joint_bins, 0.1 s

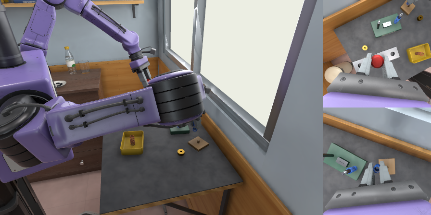R joints 108 31 59 93 71 62 33, 603 -119 86, 36 8 -93, 23 -97 0, 18. L joints 154 12 8 107 16 -41 132, 532 180 187, 22 -30 -93, -82 -58 0, 33. Torso joints 716. Base. Camera 143 -639 558, 43 75 -50, 86 -50 -2

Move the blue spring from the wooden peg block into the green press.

126 114 133 115 134 131 118 34 128 128 128 128 128 128 128 61 128 128 128 128
